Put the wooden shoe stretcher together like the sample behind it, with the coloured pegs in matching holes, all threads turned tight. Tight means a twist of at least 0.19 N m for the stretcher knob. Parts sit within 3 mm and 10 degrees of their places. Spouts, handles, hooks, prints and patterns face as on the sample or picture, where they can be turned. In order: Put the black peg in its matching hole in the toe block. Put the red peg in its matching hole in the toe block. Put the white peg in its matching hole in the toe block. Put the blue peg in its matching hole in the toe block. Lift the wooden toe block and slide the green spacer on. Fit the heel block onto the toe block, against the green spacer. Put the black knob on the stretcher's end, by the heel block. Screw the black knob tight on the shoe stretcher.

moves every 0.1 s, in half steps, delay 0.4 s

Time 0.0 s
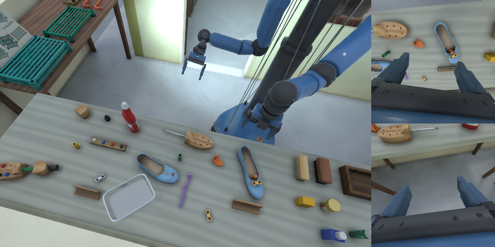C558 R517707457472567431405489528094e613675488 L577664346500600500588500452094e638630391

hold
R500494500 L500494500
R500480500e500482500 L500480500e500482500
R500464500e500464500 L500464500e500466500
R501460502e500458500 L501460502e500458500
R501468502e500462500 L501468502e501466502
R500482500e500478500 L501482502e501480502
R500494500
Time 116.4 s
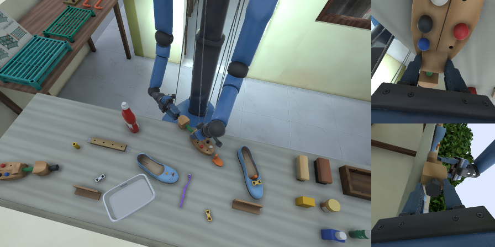C558 R499734406564500423539414532040e479667490 L524731376471589535423499437048e570662429

hold
hold
R500500500500500500460
hold
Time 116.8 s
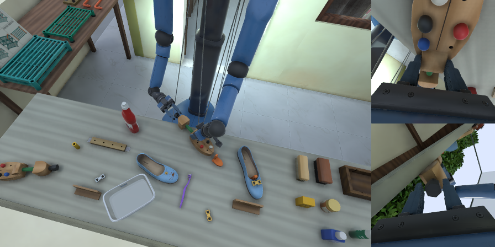C558 R499734406564500423574475562040e479667490 L524731376471589535423499437048e570662429

hold
hold
hold
hold
hold
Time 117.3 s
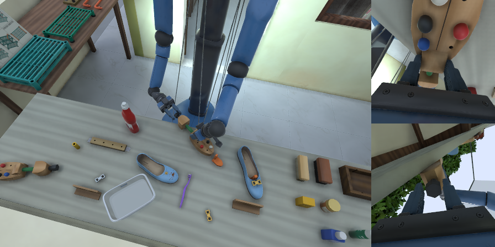C558 R499735406564500423576484563040e478667490 L524731376471589535423499437048e570662429

hold
R500500500530500465500
R500500500559500431500
R500500500566500420500
R500500500568500419500
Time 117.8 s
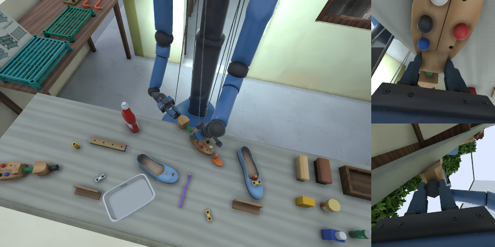C558 R499735406564500423576484563027e478667490 L524731376471589534423499436048e570662429

R500500500568500419500
R500498500567500422500
R500500500569500421500
R500500500568500419500
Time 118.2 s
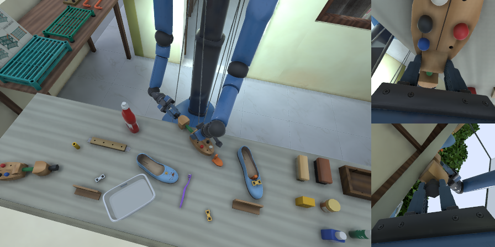C558 R499735406564500423559436549027e478667490 L524731376471589534423499436048e570662429

R500500500568502419500
R500500500569500421500
R500500500568500419500
R500500500568502419500
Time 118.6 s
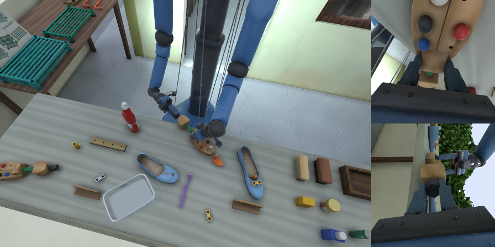C558 R499734406565500424505400504027e479667490 L524731376471589535423499436048e570662429

R500500500569500421500
R500500500569500421500
R500500500569500421500
R500500500568500419500
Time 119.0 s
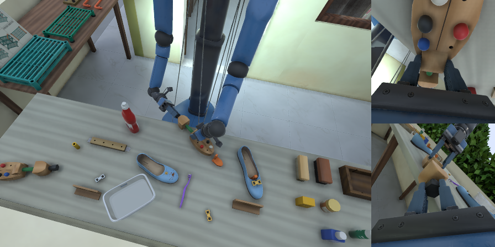C558 R499734406564500424448426457027e478667490 L524731376471589535423499436048e570662429

R500502500569500421500
R500500500569500421500
R502500499569500421500
R502500499569500421500
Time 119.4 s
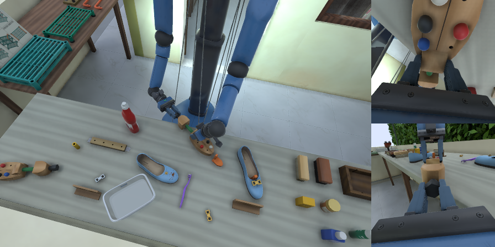C558 R499734406564500423424498436027e478667490 L524731376471589535423499436048e570662429

R500500500568500419500
R500500500568500419500
R500500500569500421500
R500500500569500421500
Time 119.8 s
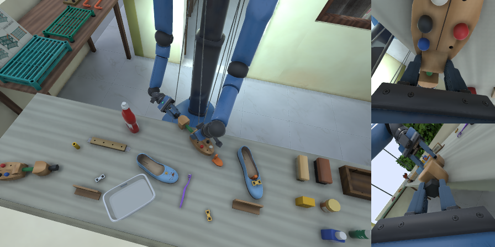C558 R499734406564500423446570454027e478667490 L524731376471589535423499436048e570662429

R500500500568500419500
R500500500563500424500
R500500500539500453500
R500500500514500484500
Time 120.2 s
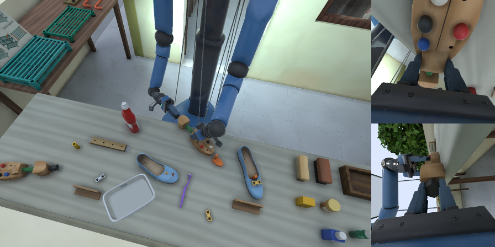C558 R499734406564500423501600501027e479667490 L525731376471589535423500436048e570662429

hold
hold
R500500500500500500513
hold
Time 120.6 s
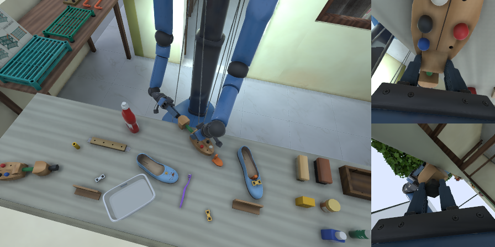C558 R499734406564500423549578540027e479667490 L524731376471589535423500436048e570662429

hold
hold
hold
hold
R500500500494500506500
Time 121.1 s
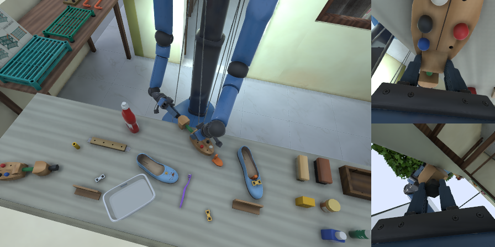C558 R499734406564500423549577541032e479667490 L524731376471589535423499436048e570662429

R500500500471500534500
R500500500446500566500
R500500500436500579500
R500498500434500580500
R501498502432500581500
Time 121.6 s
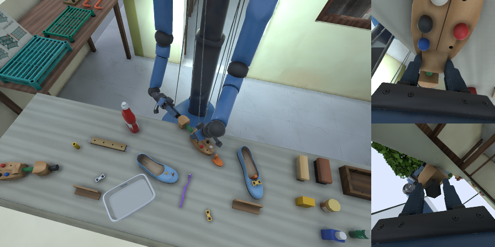C558 R499735406564500423545581537040e478667490 L524731376471589535423499436048e570662429

R501500502432500581500
R502500499432498581500
R502500499432498581500
R500500500432500581500
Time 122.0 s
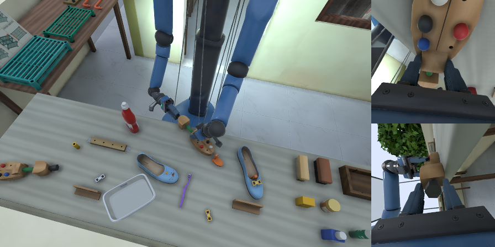C558 R499734406564500423489599491040e479667490 L524731376471589535423499436048e570662429

R500500500434500580500
R500498500434500580500
R501498502431500579500
R501500502431500579500
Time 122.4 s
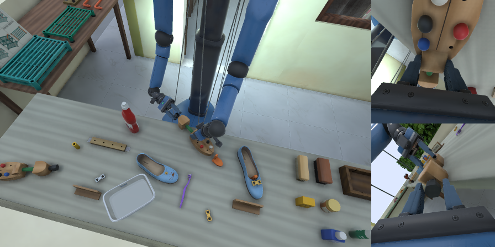C558 R499735406564500424438558448040e478667490 L524731376471589535423499436048e570662429

R500500500432500581500
R500500500432500581500
R500500500432500581500
R500498500432500581500
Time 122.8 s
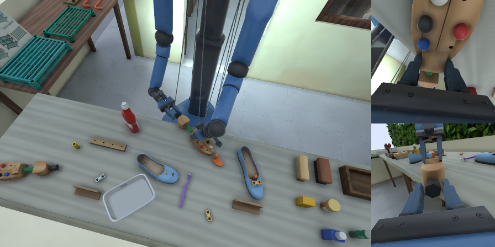C558 R499734406564500423424482437040e479667490 L524731376471589535423499436048e570662429

R500498500432500581500
R500500500432500581500
R500500500434500580500
R500500500434500580500
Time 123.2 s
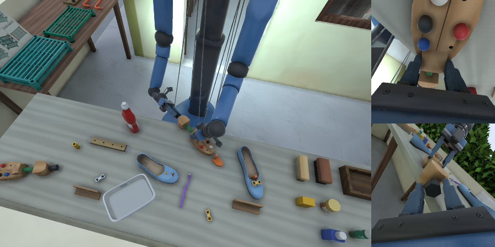C558 R499735406564500423458417465040e478667490 L524731376471589535423499436048e570662429

R500500500432500581500
R500500500432500581500
R500500500432500581500
R500500500432500581500
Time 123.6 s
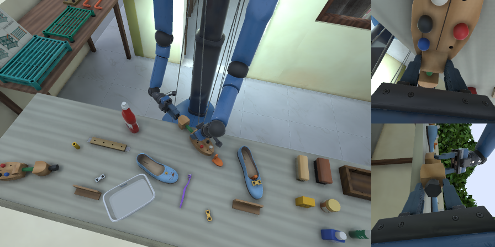C558 R499734406564500423517402514040e478667490 L524731376471589535423499436048e570662429

R500498500438500575500
R500498500463500546500
R500500500487500517500
hold
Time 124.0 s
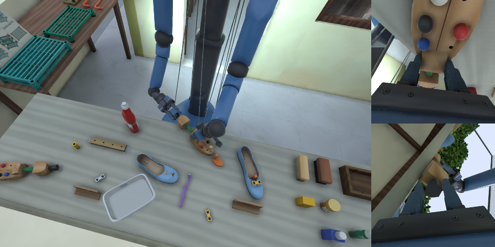C558 R499735406564500423566448555040e478667490 L524731376471589535423499436048e570662429

R501500502500500500460
hold
hold
hold
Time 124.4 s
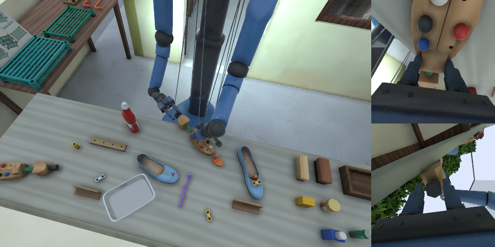C558 R499734406564500423576484563040e479667490 L524731376471589535423499436048e570662429

hold
hold
hold
hold
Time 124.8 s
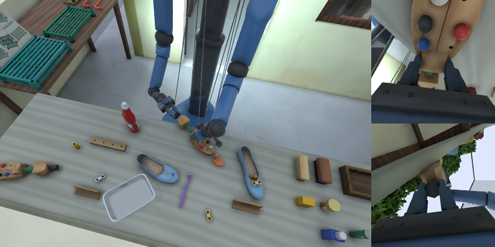C558 R499734406564500423576483563027e479667490 L524731376471589535423499436048e570662429

R500500500530500465500
R500500500558500430500
R500500500566500420500
R500500500567500422500
R500498500567500422500
R500500500568502419500
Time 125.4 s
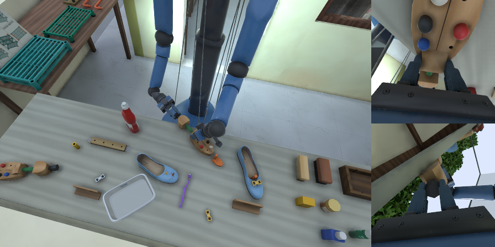C558 R499734406564500423570460559027e479667490 L524731376471589535423499436048e570662429

R500500500568502419500
R499500498569500421500
R499500498569500421500
R500500500569502421500
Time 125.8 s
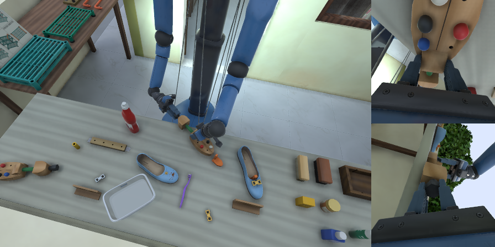C558 R499734406564500424527407523027e479667490 L524731376471589535423499436048e570662429

R500500500569502421500
R500502500569500421500
R500502500569500421500
R500502500569500421500
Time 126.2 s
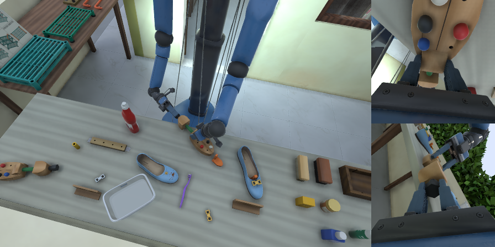C558 R499734406565500424467410472027e478667490 L524731376471589535423499436048e570662429

R500500500569500421500
R500500500569500421500
R500502500569500421500
R500502500569500421500
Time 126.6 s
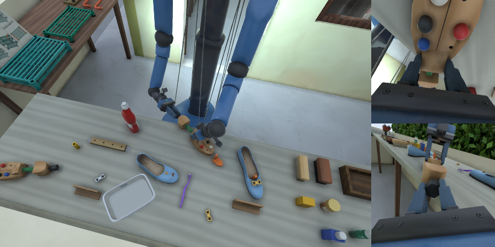C558 R499734406564499423427468439027e478667490 L524731376471589535423499436048e570662429

R500500500569500421500
R500500500569500421500
R500500500569500421500
R500500500568500419500
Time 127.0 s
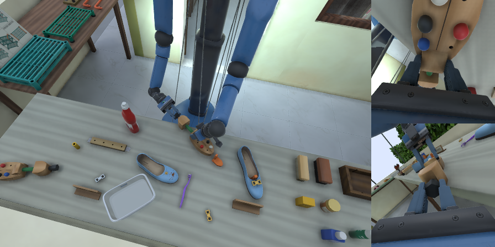C558 R499734406564499423432546443027e478667490 L524731376471589535423499436048e570662429

R500500500568500419500
R500500500568498419500
R500500500566498420500
R501500502563500426500
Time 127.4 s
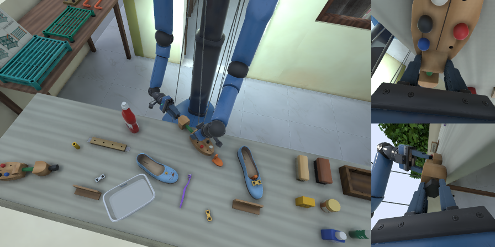C558 R499734406564500423478596482027e479667490 L524731376471589535423499436048e570662429

R503500501540500454500
R500500500514500484500
R500500500
hold
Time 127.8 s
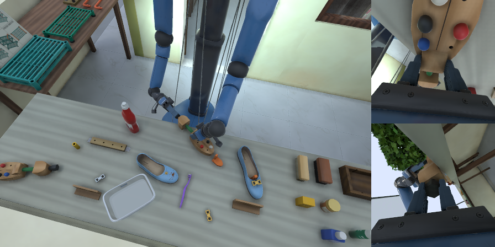C558 R499735406564500423538587531027e478667490 L524731376471589534423500436048e570662429

R500500500500500500513
hold
hold
hold
hold
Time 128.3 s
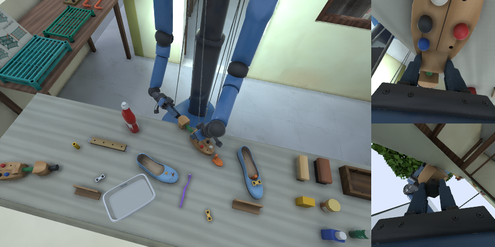C558 R500734406564500423549577541027e479667490 L524731376471589535423499436048e570662429

hold
R500500500494500506500
R500500500471498534500
R500498500446498566500
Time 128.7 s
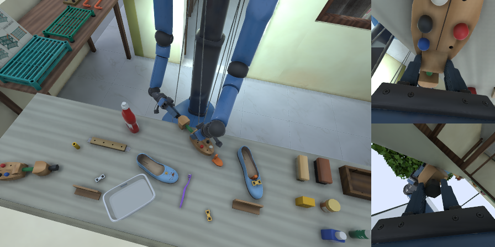C558 R500735406564500423549577541039e479667490 L524731376471589535423499436048e570662429

R500498500435500577500
R501500502432500581500
R501500502432500581500
R500500500432500581500
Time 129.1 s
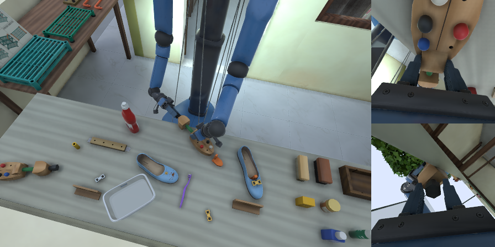C558 R500735406564500423540586533040e478667489 L524731376471589535423499436048e570662429

R500500500432500581500
R500500500433500578500
R501500502433500578500
R500498500432500581500
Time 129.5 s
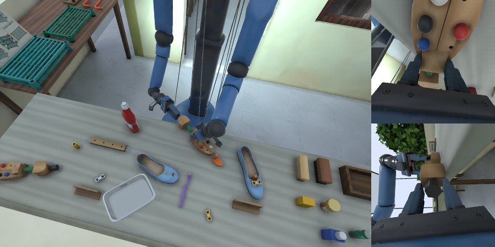C558 R500734406564500423481597484040e479667490 L524731376471589535423499436048e570662429

R500498500432500581500
R500500500432500581500
R500500500432500581500
R502500499432500581500
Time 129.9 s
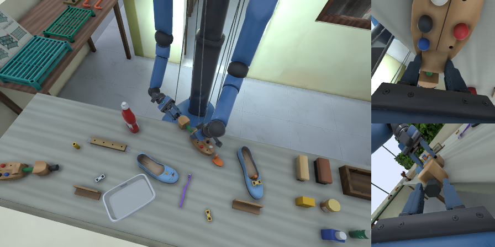C558 R500735406564500423433550444040e478667490 L524731376471589535423499436048e570662429

R500500500432500581500
R500498500434500580500
R500498500434500580500
R501500502432498581500
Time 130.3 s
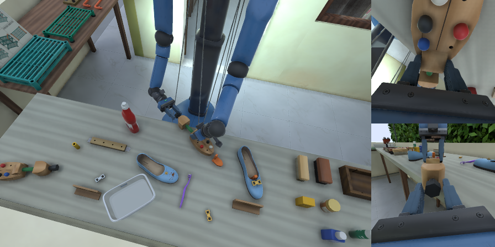C558 R499735406564500423426471439040e478667490 L524731376471589535423499436048e570662429

R501500502432498581500
R500500500432500581500
R500500500432500581500
R500500500434500580500
